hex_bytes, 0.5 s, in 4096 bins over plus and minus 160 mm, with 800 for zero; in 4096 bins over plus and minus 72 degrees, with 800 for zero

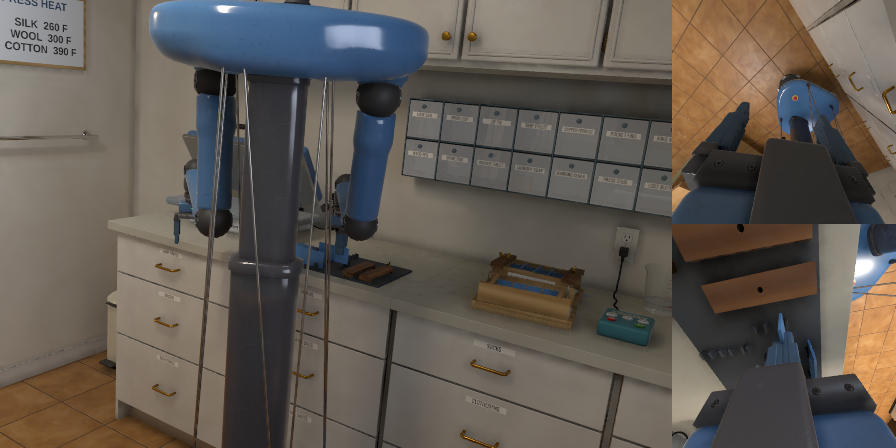R 60 520 2013, 0 100 0, -53 0 -84, 3. L -410 499 1912, 0 100 0, 99 0 11, 94. Base. Camera 591, 2 21 98, 100 -9 0

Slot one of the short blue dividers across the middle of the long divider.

AE262753287E7A892CFF9800800800800800800000800800800
